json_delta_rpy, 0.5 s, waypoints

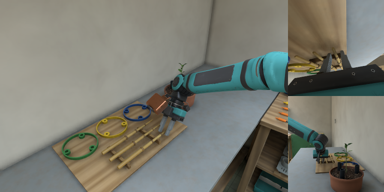R 598 -273 40, 22 53 -82, -92 39 0, 28. Base. Camera 433 347 590, 33 -80 -50, -93 -37 -3

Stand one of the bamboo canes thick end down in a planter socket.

{"arm": {"position": {"x": 0.1, "y": -0.2, "z": -10.4}, "rotation": {"roll": -0.4, "pitch": 0.3, "yaw": 0.0}, "grip": 0.00}}
